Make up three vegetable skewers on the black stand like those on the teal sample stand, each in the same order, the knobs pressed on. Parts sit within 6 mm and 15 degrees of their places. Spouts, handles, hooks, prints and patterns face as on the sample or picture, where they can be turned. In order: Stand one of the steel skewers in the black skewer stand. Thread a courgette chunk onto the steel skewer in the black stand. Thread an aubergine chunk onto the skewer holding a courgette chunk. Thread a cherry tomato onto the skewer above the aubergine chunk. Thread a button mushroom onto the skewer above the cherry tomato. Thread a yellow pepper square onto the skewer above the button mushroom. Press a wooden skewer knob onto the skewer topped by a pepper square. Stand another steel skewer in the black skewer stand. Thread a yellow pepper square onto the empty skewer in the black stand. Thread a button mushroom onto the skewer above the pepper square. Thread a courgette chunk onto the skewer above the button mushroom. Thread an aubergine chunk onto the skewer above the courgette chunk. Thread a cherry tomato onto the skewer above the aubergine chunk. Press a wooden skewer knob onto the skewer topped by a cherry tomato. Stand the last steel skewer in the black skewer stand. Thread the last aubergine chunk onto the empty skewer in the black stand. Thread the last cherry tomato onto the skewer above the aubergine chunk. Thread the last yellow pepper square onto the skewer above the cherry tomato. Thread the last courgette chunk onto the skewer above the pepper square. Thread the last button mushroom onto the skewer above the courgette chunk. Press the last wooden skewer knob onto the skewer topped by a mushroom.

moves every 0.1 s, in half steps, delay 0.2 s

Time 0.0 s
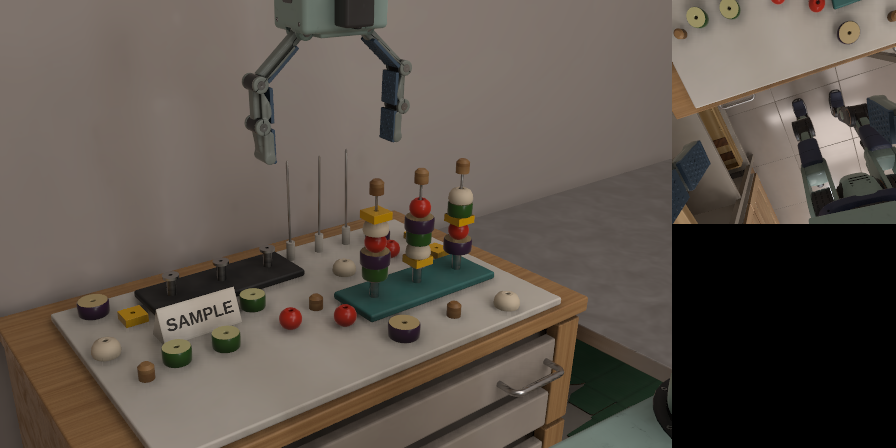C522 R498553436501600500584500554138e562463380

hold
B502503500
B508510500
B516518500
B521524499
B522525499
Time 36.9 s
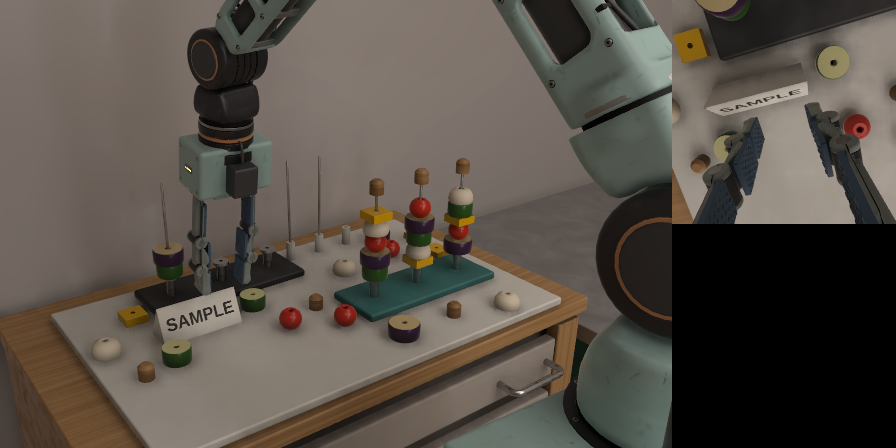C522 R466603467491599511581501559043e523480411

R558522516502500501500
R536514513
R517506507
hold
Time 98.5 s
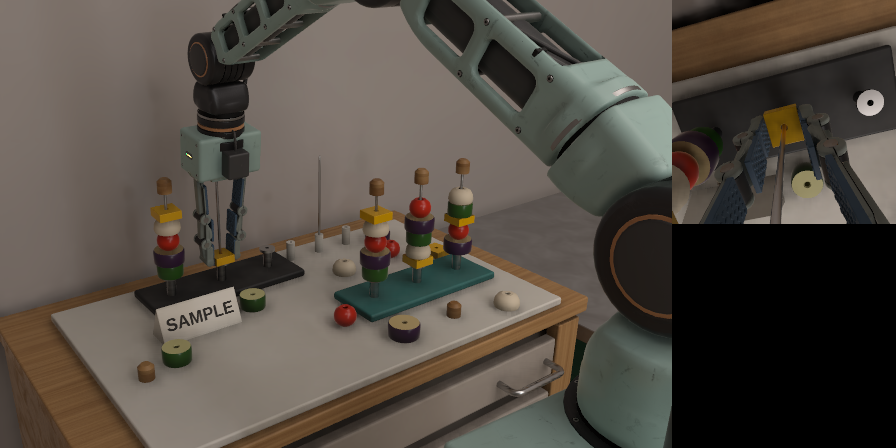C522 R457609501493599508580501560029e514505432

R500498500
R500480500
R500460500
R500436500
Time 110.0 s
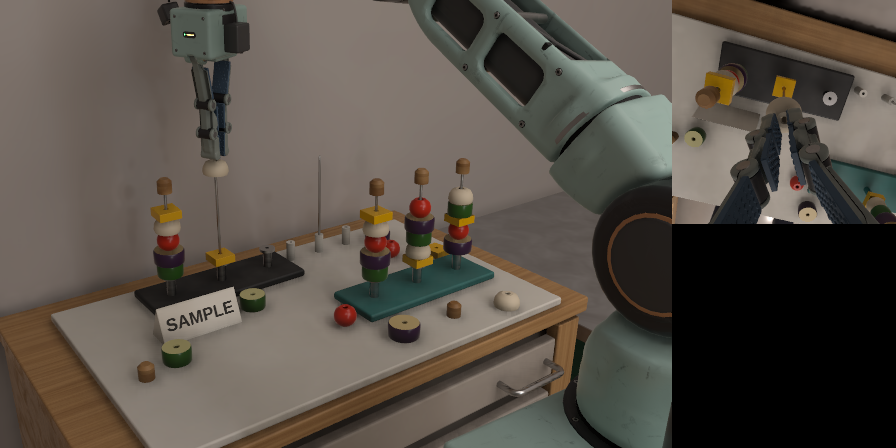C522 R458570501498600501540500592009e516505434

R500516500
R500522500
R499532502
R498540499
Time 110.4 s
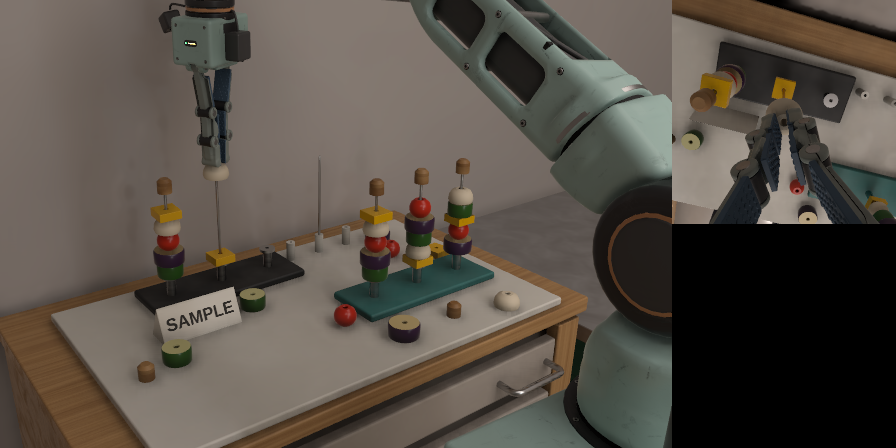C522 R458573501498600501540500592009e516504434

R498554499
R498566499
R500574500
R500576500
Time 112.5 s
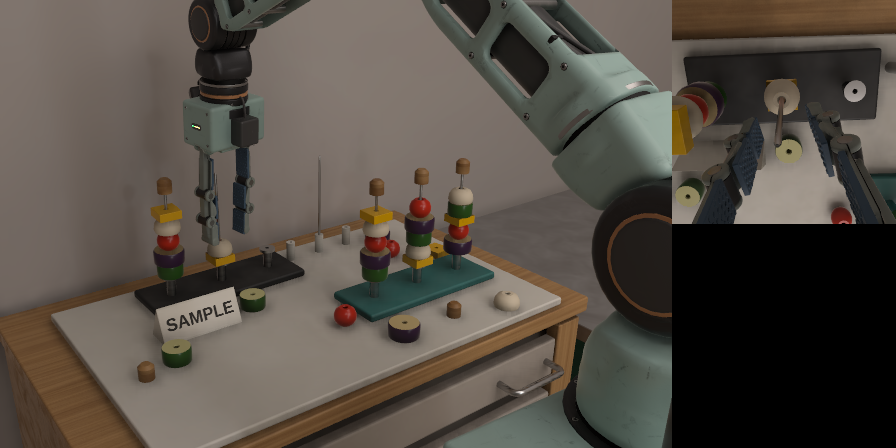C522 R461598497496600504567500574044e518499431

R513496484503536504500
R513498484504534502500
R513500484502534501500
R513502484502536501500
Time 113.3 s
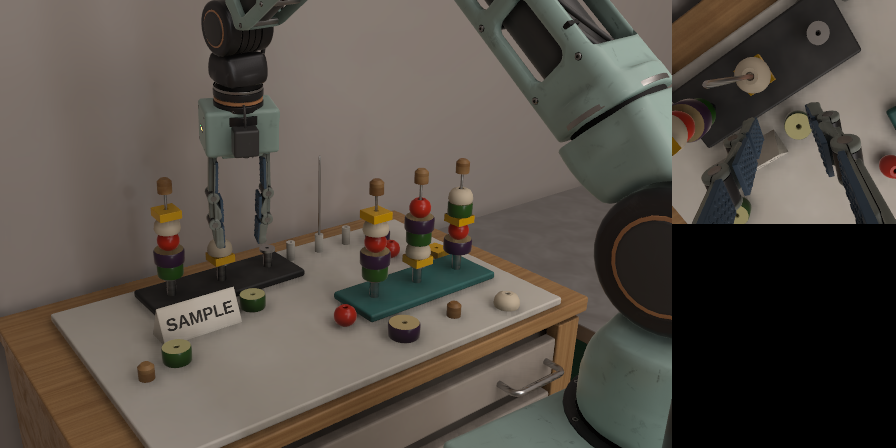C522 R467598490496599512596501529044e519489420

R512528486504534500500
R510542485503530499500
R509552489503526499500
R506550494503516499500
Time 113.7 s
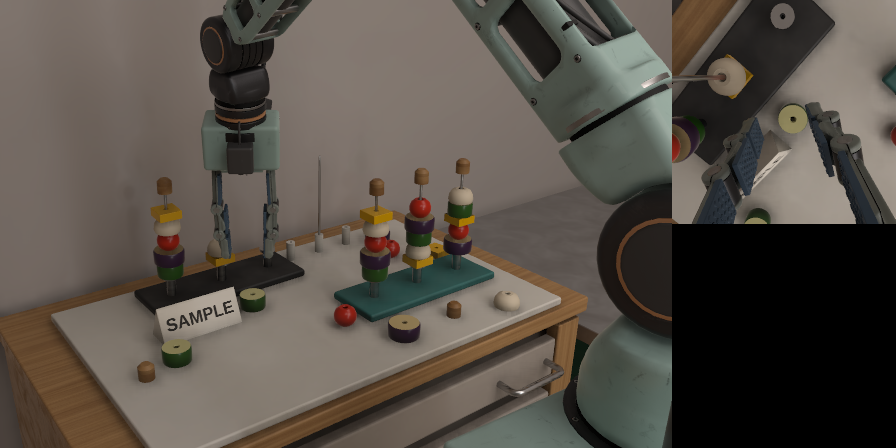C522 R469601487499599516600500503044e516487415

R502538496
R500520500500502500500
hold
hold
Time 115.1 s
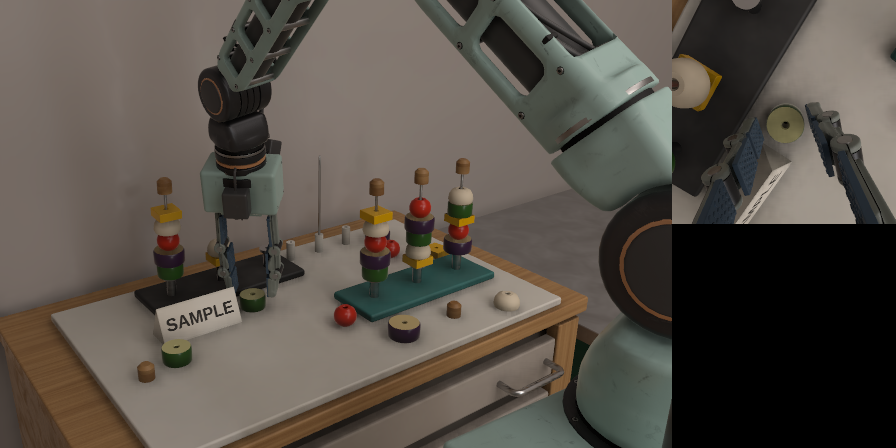C522 R470614485502599517599500490044e510492416

R500512500
R501512498
R499512497
R498508499
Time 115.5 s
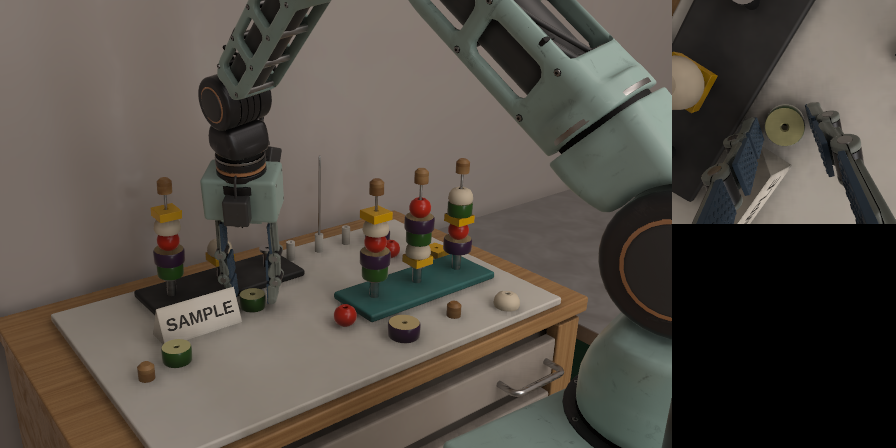C522 R470617485502599517599500490044e510493417

hold
hold
R500500500500500500486
hold
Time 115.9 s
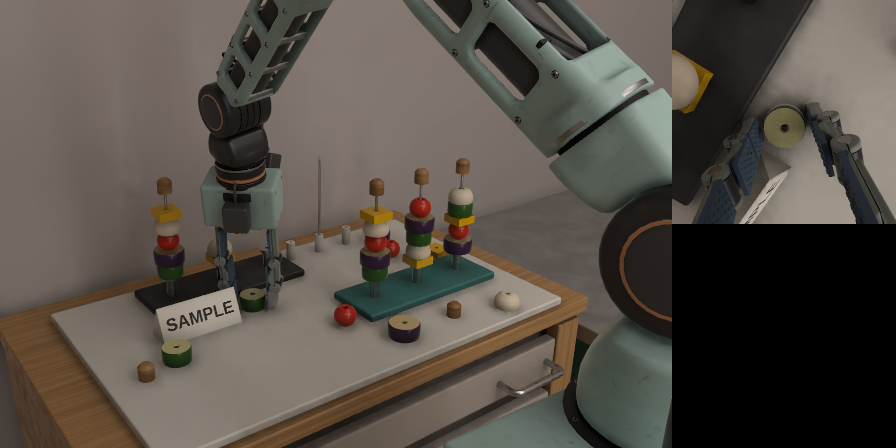C522 R470619484502599517599500490044e509494417

hold
hold
hold
hold
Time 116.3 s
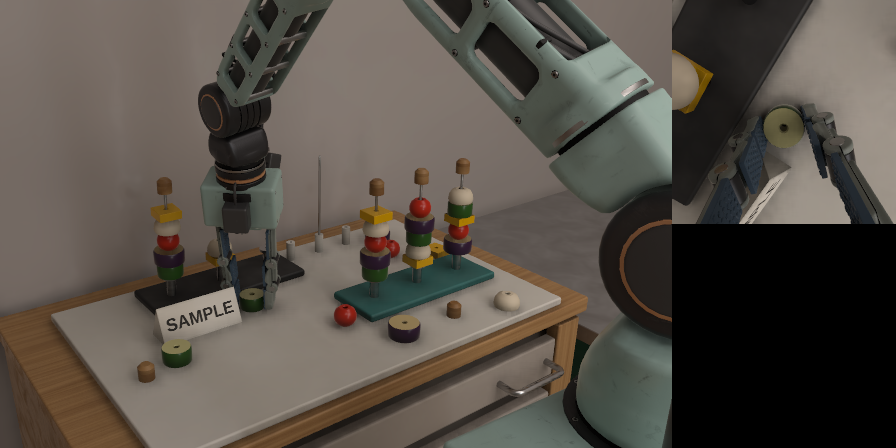C522 R470619484502599517599500490035e509494417

R500500500500500500495
hold
hold
hold
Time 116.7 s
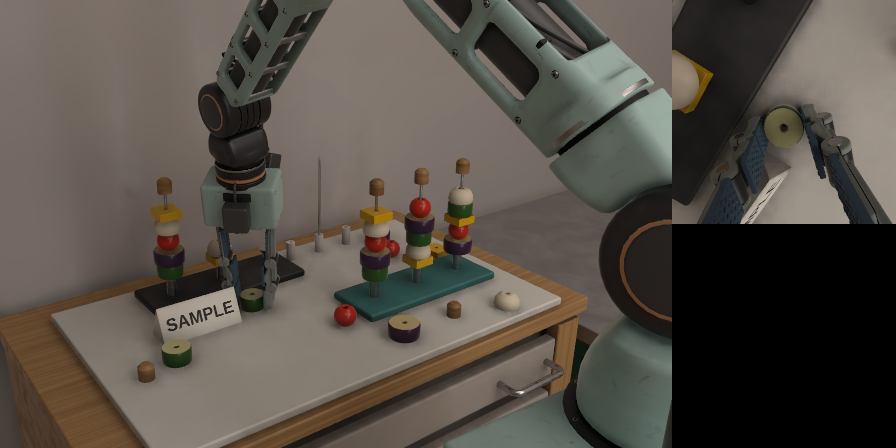C522 R470619484502599517599500490034e509494417

hold
R502484501
R502464501
R500438500500498500500
R499420502500494500500
R495404504500488500500
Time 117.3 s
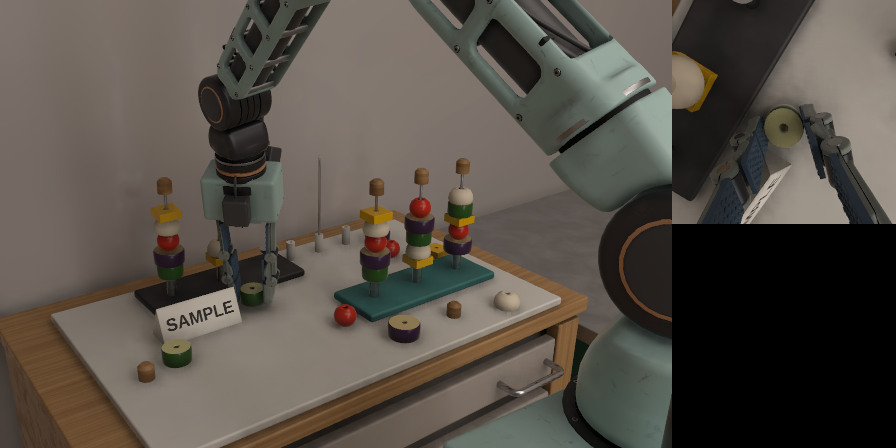C522 R470615485502598517599500490034e510492416

R493398508500484500500
R491402511500476500500
R490414515500470500500
R487432516500466500500
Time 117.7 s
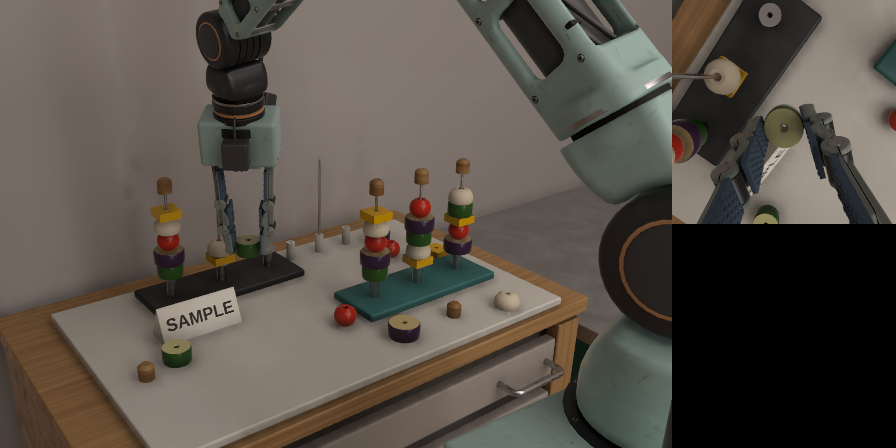C522 R470595485500598518600500498034e517484412

R486446517498466499500
R486458517500466500500
R486464517500464500500
R487472516500464500500
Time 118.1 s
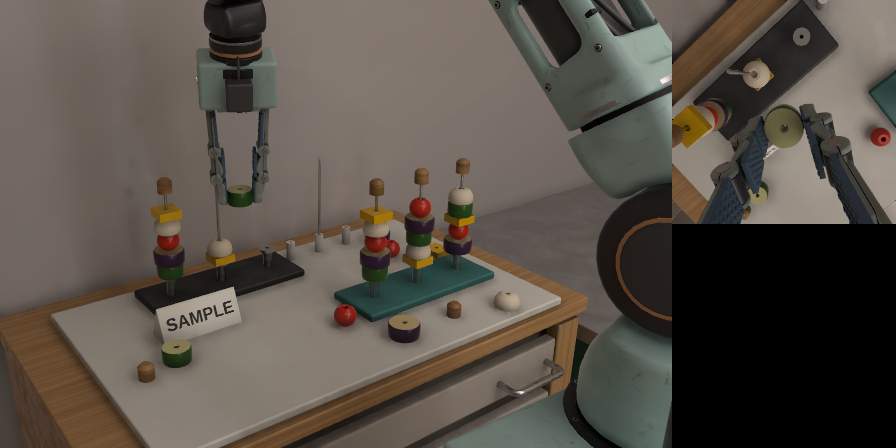C522 R467580489496599517598500522034e522481412

R486478517500466500500
R486482517500466500500
R486482517502464501500
R486482517502464501500
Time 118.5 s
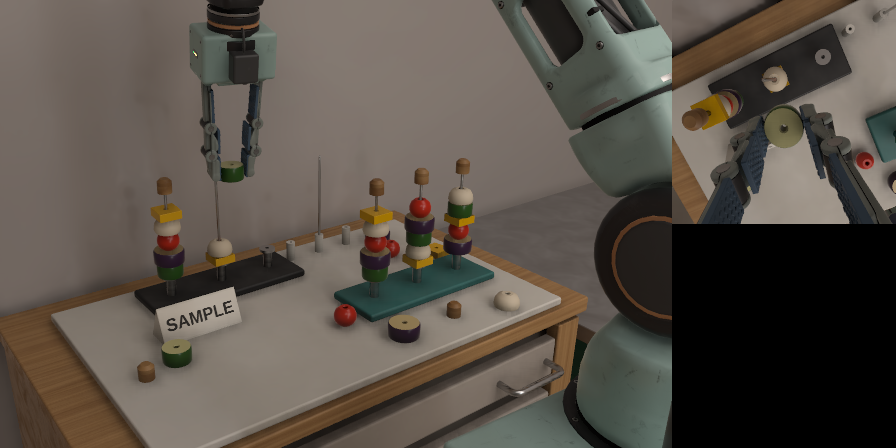C522 R464573492492599515588500547034e524483416

R486482517500464500500
R486486517500466500500
R486486517500466500500
R484484516502464501500
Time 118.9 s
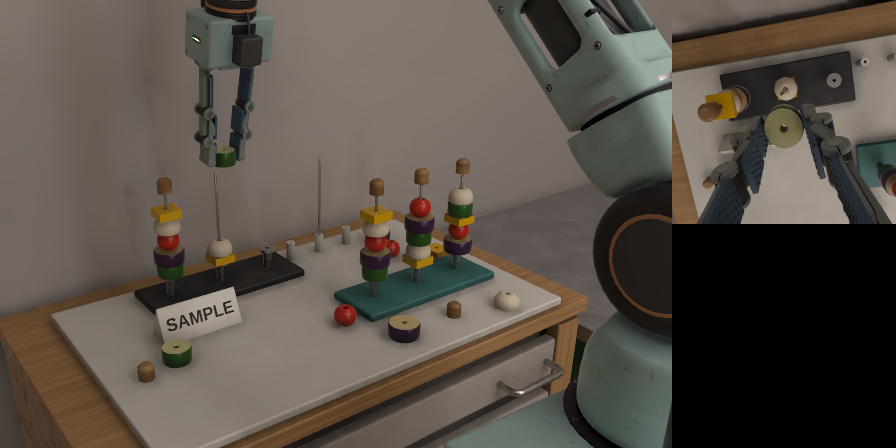C522 R461569496488598512572500569034e525485421

R486482517502464501500
R487486516500468500500
R490488515500474500500
R493494508500484500500
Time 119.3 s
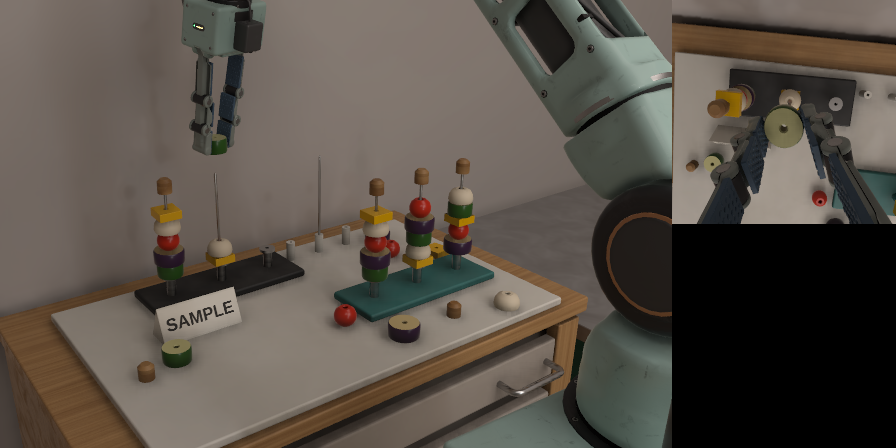C522 R458566500485598509552500586034e524490426

hold
hold
hold
R503512499
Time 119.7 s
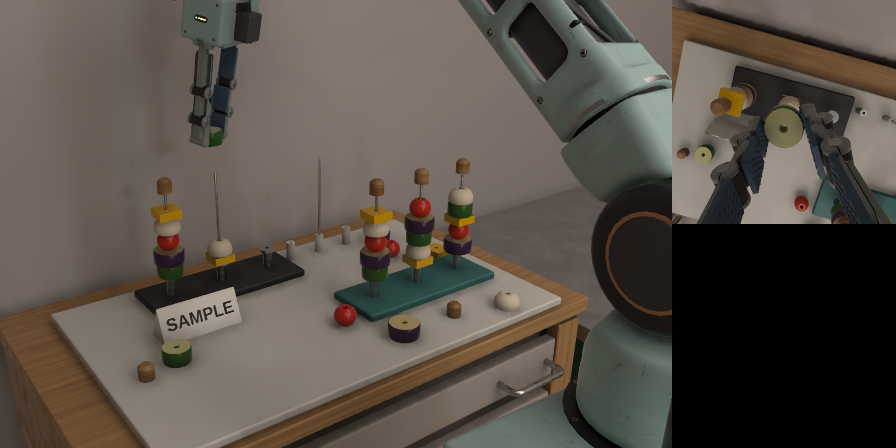C522 R456564502484598507540500592034e523493429

R506524497
R506530497
R505530498
R503530499
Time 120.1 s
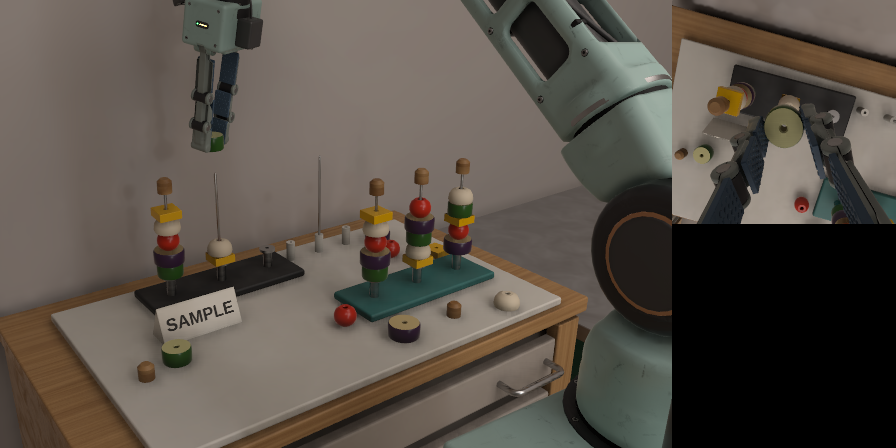C522 R457567501484598507540500592034e524492429

R503526499
R501520498
R500514500
R500514500
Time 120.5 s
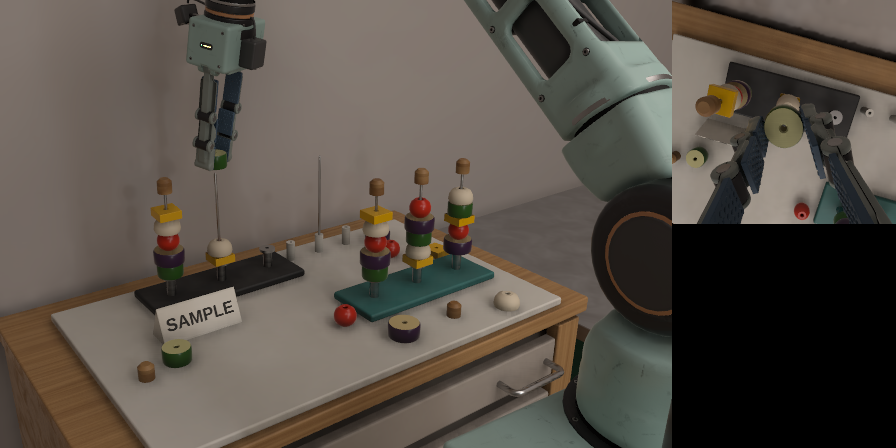C522 R457573501484598507540500592034e524492429

R500516500500500500513
hold
hold
R500500500
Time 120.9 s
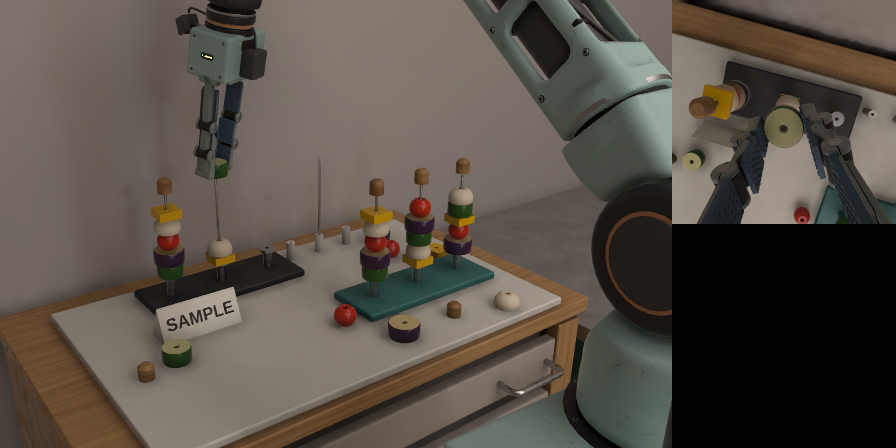C522 R458576501483598507540500592036e524493429

R500498500499500497500
R499486502496500491500
R499472502493500484500
R497466501493500480500
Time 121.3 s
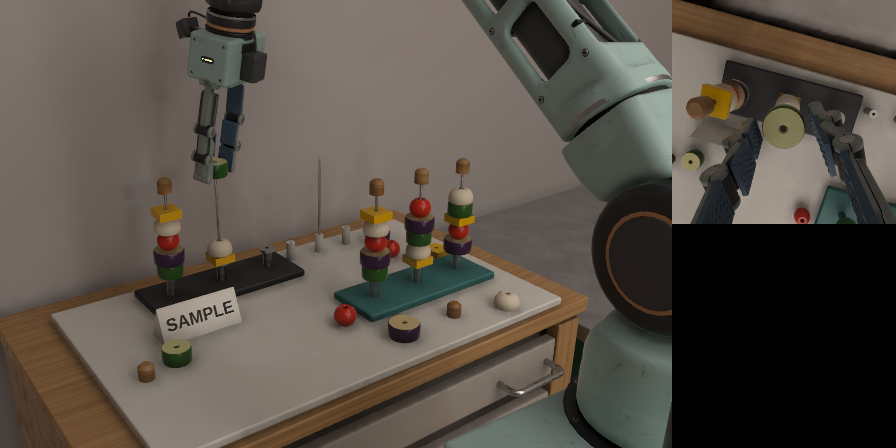C522 R458576501484599507540500592047e524493429

R497470501494500483500
R498484499495500488500
hold
hold
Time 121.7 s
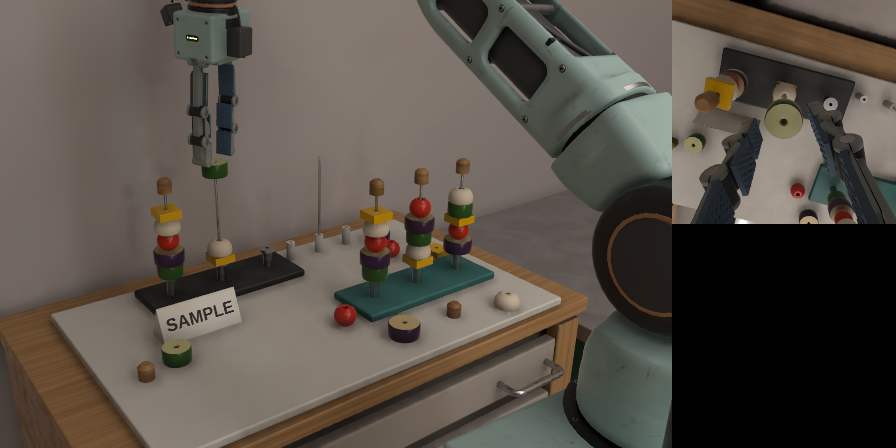C522 R457570501496600502540500592047e516503433

R500498500500500500472
hold
hold
hold
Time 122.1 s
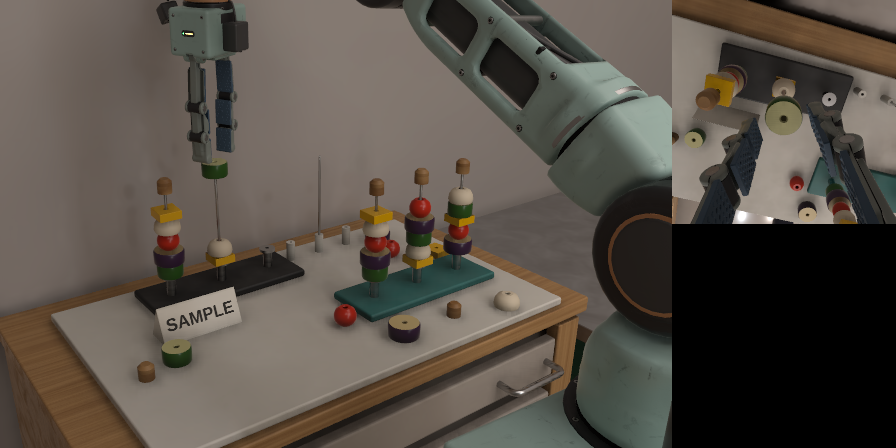C522 R457569501498600501540500592046e515506434

hold
hold
R500504500
R500514500
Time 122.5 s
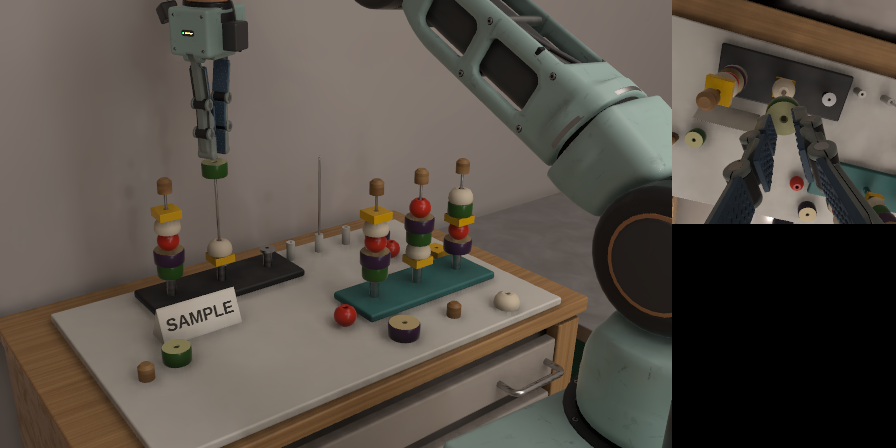C522 R457569501499600501540500592019e515506434

R500528500
R500548500
R501564498
R500580500
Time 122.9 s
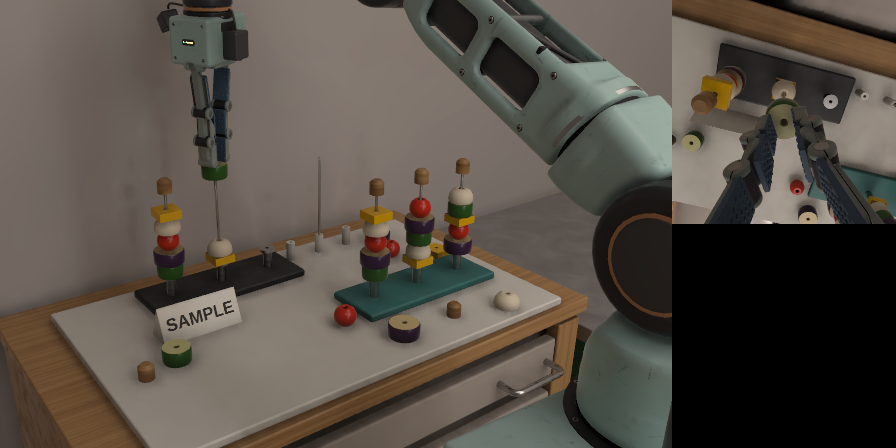C522 R457573501498600501540500592019e515506434

R500584500
R500586500
R500582500
R500568500
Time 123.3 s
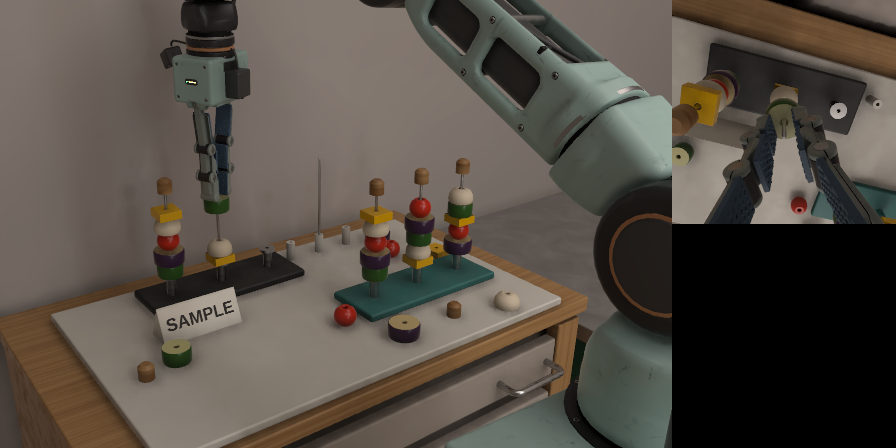C522 R457586501498600501540500592019e515506434

R500550500
R500530500
hold
hold
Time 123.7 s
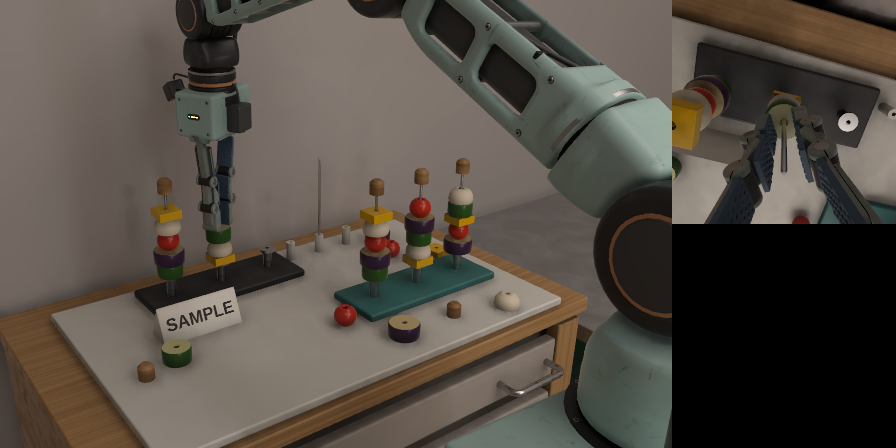C522 R457596501498600501540500592019e514508435

R507502499500502500536
R520488502500504500500
R552482506501508503500
R581482510502514505500
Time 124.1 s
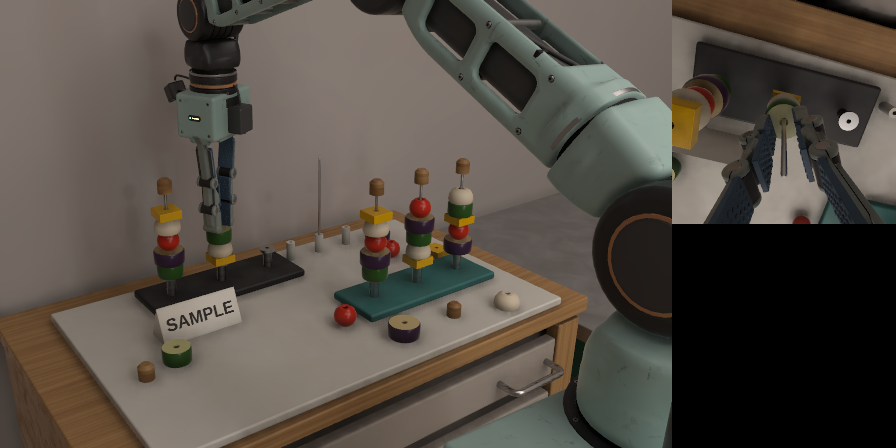C522 R458596501498600501541500591025e515507435

R600492518502518505500
R602506526503520504500
R602516535503520504500
R599516543503520506500
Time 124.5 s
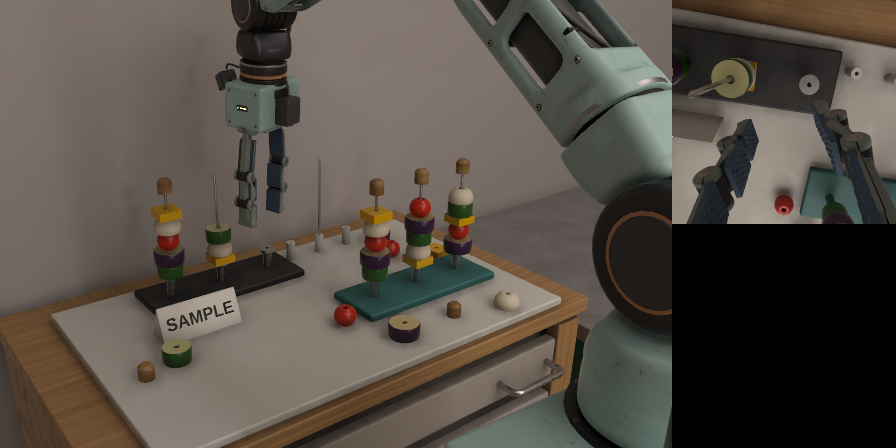C522 R476594504495600503551500586055e525496433

R594514554504522505500
R587518562503522504500
R578522570504522505500
R573524579504522505500
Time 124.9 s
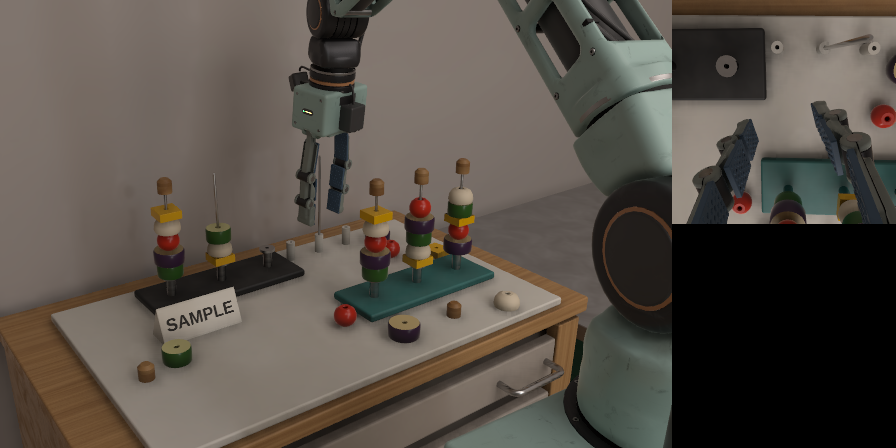C522 R496597514492599507564500577055e535492435

R562524582504520505500
R556530585505518503500
R545538580505516503500
R533544568505514503500
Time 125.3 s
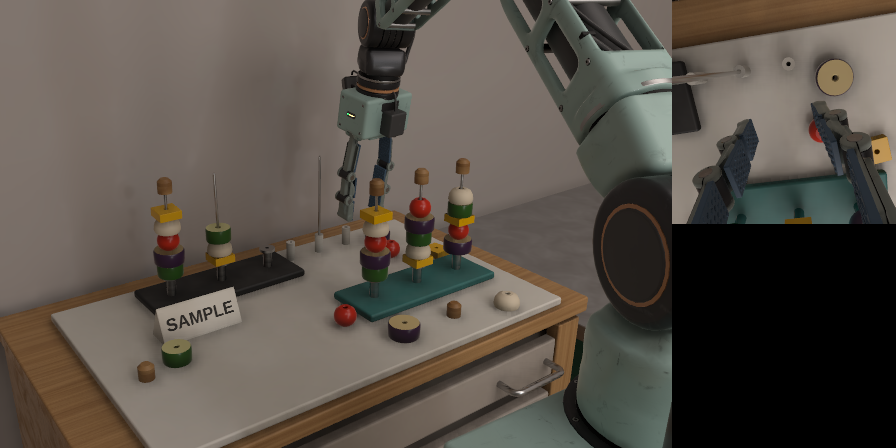C522 R511602531490599510575501566055e542500444

R518542546504510500500
R507534524
R501516507
R500504500502500501500
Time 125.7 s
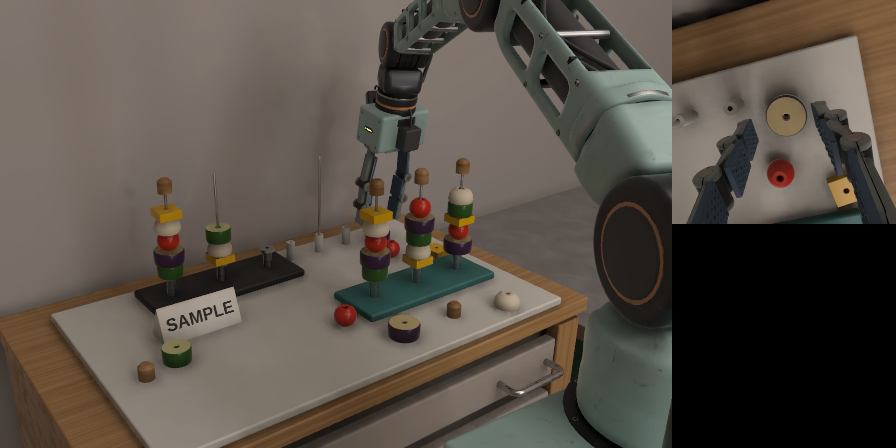C522 R518611543490599513581500559055e544513452

R500500500
hold
hold
R498504499
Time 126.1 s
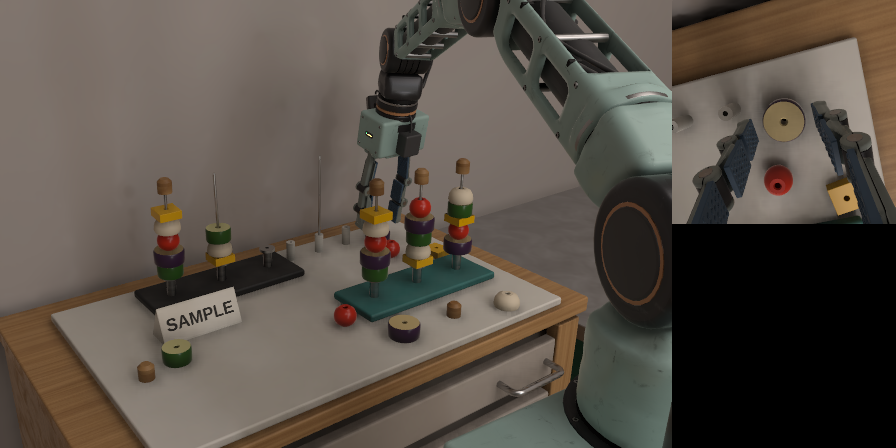C522 R518612544489598514581500559055e544515453

R498508499
R500512500
R500512500
R500512500
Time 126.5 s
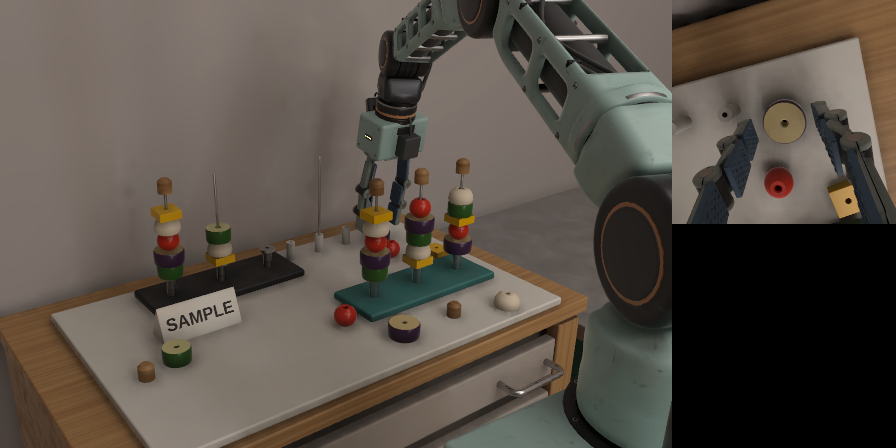C522 R517614544489598514581500559055e544515453

R500512500
R500512500
R500512500
R498512499
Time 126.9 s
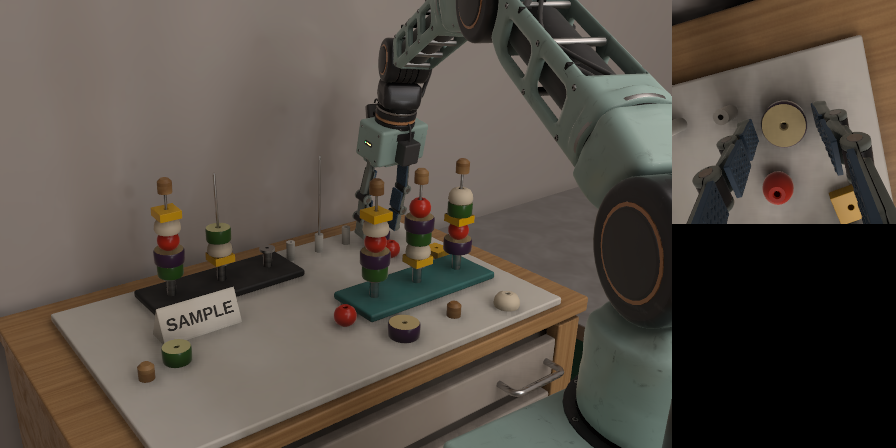C522 R517616544489598514581500559055e544516453

R498512499
R501508498
hold
hold
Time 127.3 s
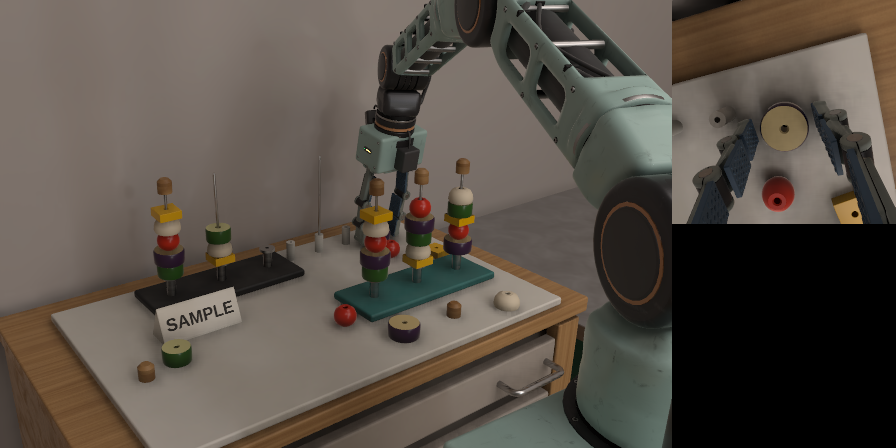C522 R517619543489598514581500559055e544518454

R500500500500500500481
hold
hold
hold
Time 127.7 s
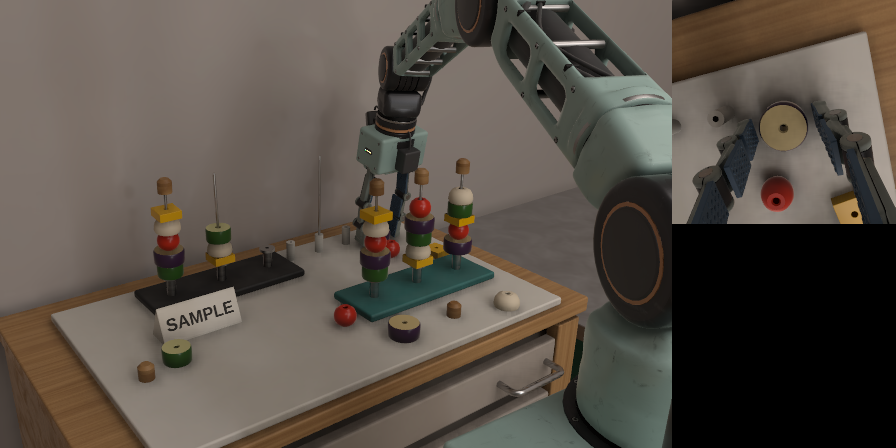C522 R517619543489598514581500559052e544517454

hold
hold
hold
R500500500500500500496
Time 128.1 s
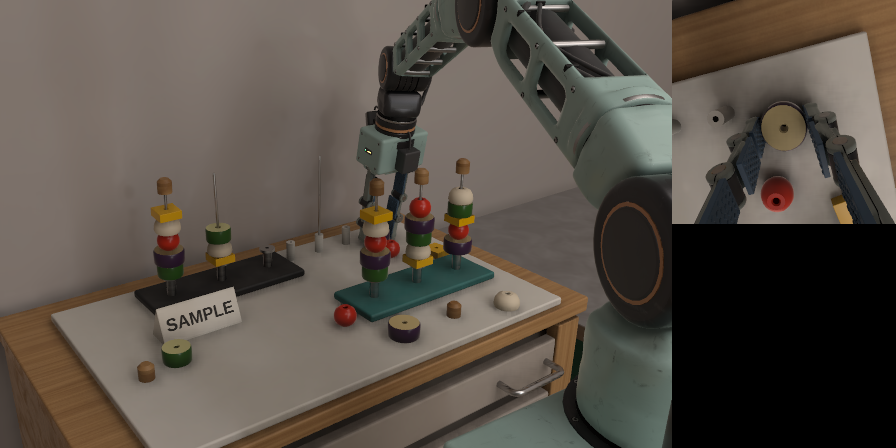C522 R517619543489598514581500559039e544517454

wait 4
R498484499
R497464494
R488442475500496500500
R480432457500492500500
R468430439498488499500
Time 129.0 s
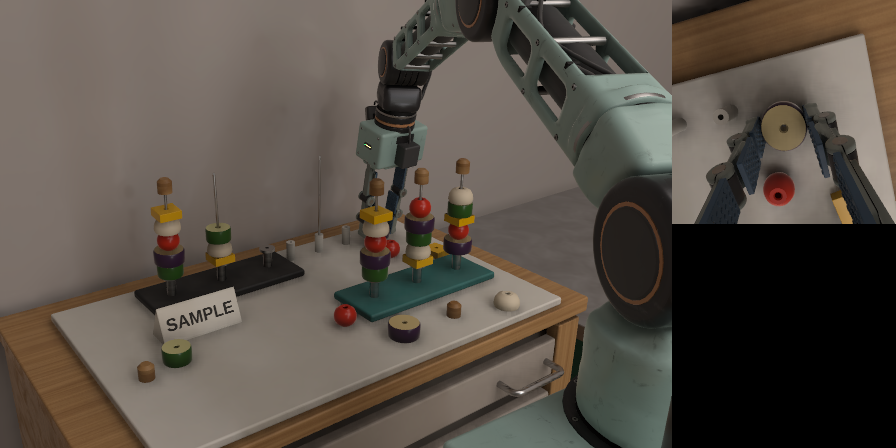C522 R517615543489598514581500559039e544515453

R458432427498484499500
R450438425498484499500
R445442426498482499500
R437446431498482499500
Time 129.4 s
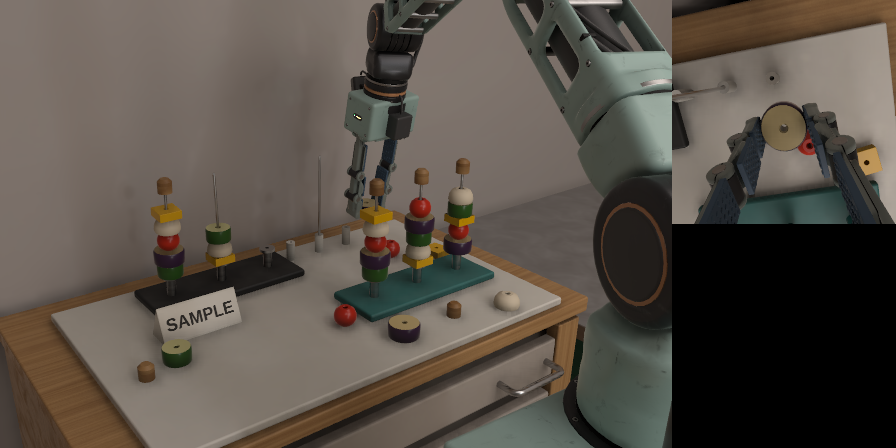C522 R511601531488598514575500566039e543499443

R430446436498480499500
R424446442497480501500
R420448447497480501500
R415448455500482500500
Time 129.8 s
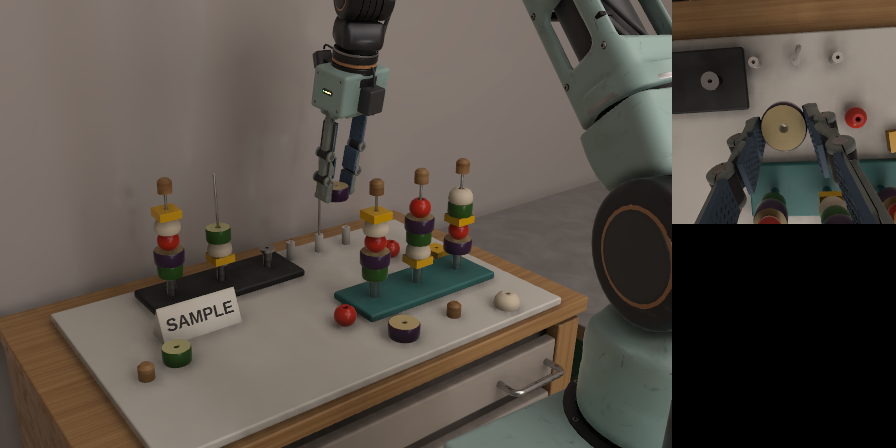C522 R498588516487598512566499575039e540488432

R411448462500482500500
R406448471500480500500
R409450479499482502500
R412454486499484502500
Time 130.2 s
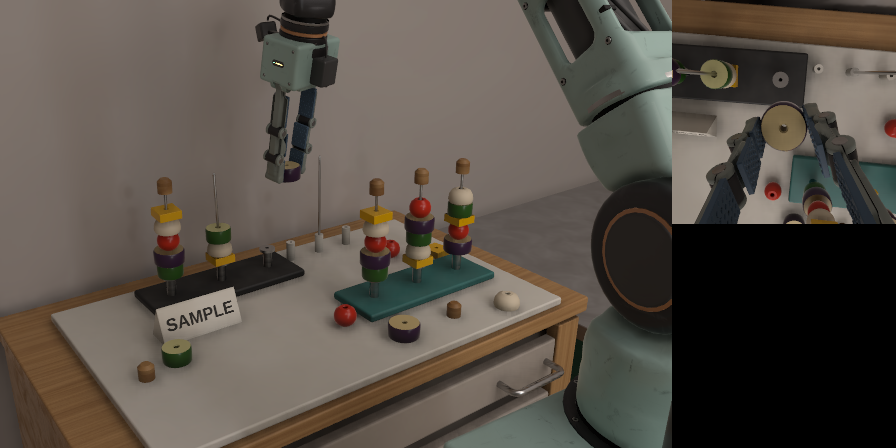C522 R479577506486599510554500584039e535485427

R421458491500486500500
R440470497500490500500
R460480498501494503500
R482490499501496503500
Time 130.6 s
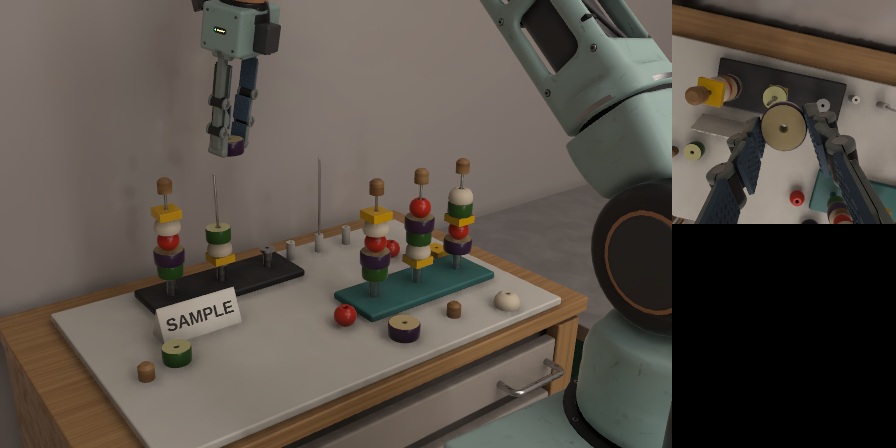C522 R461567502485599507543500590039e526491429

hold
R500500500500500500500
hold
R502502501
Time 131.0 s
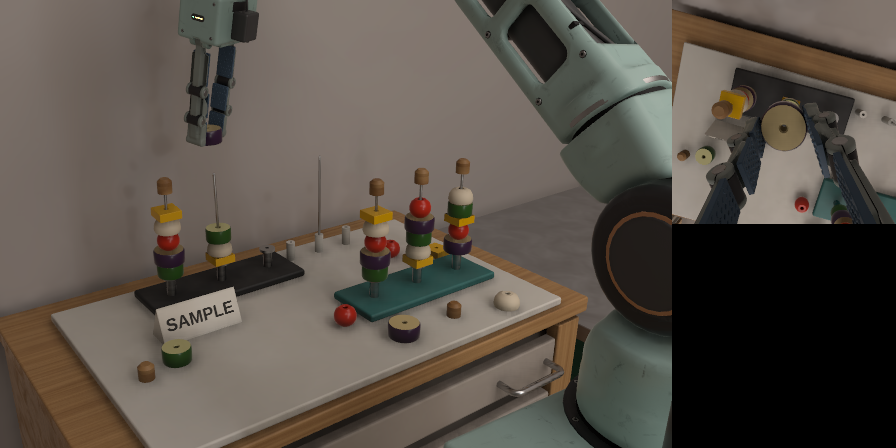C522 R455564502484598507540500592039e523494430

R505514498
R509524496
R509530496
R508530498
R505530498
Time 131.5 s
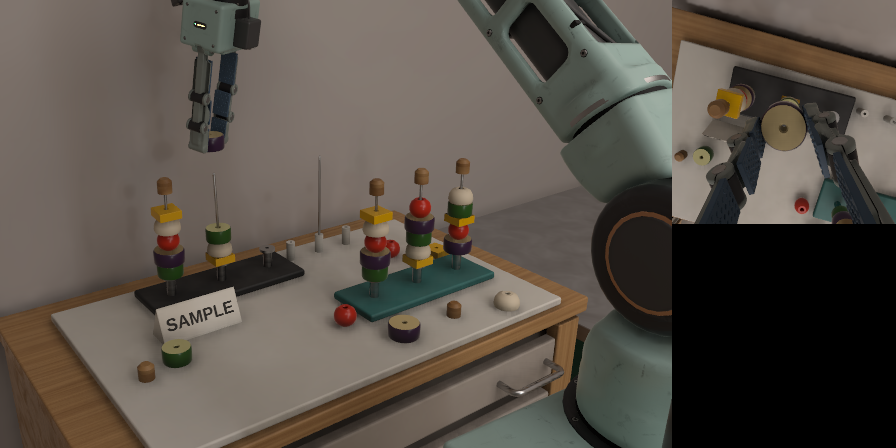C522 R456567502484598507540500591039e524493429

R503526499
R500520500
R500514500
R500514500
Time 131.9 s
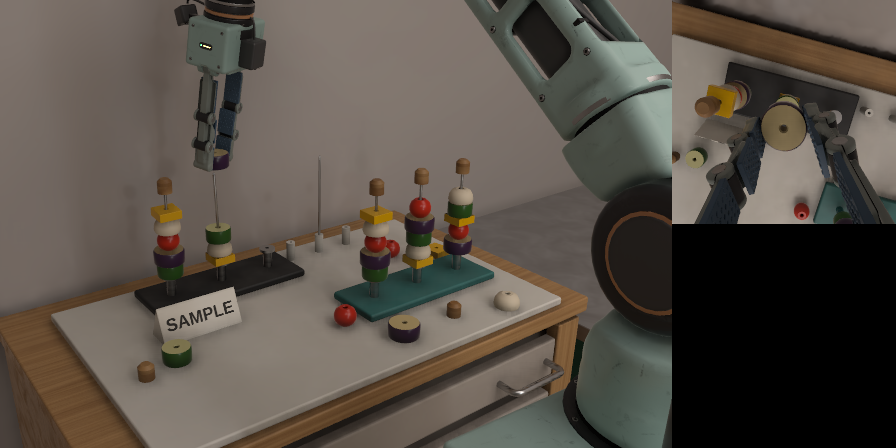C522 R457573501484598507540500591039e525492429

R500516500500500500514
hold
hold
hold
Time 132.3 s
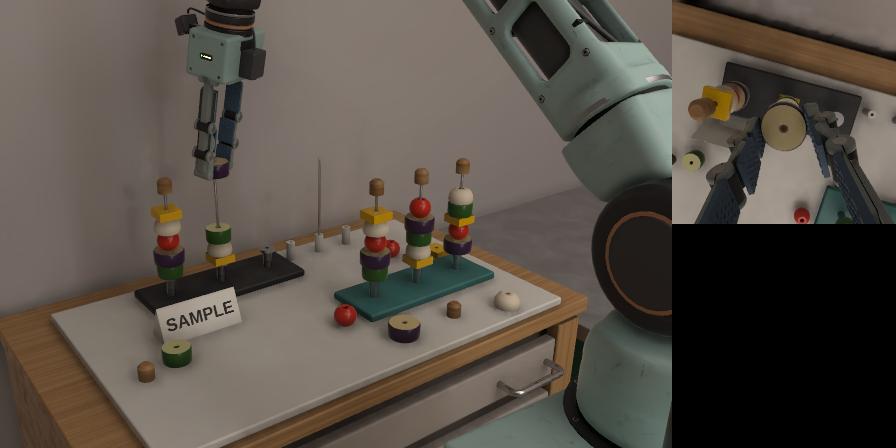C522 R457576501484598507540500591041e524493430

R500496500499500497500
R497486501496500491500
R497474501493500484500
R496468500492500482500
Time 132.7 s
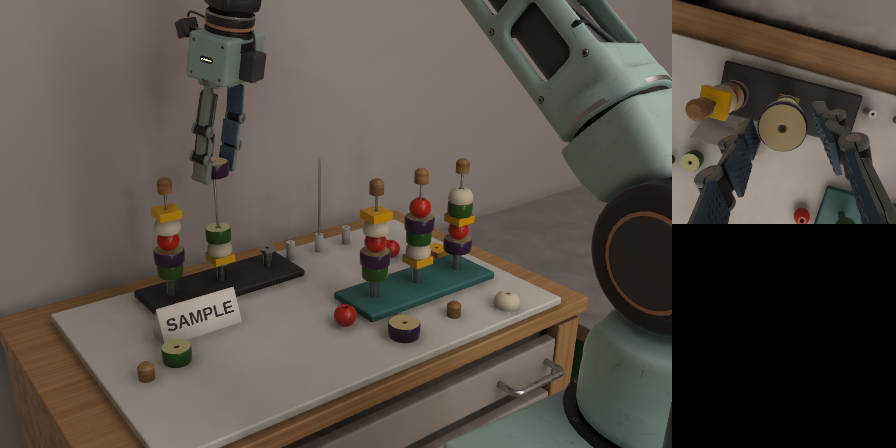C522 R457576501485599507540500591053e524494430

R497470501494500483500
R500482500495500488500
hold
hold
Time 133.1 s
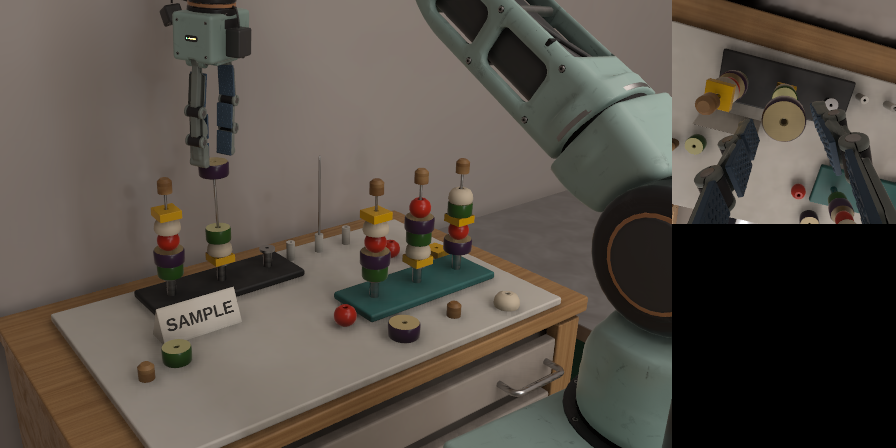C522 R457570502496600502540500591053e516504433

R500500500500500500466
hold
hold
hold
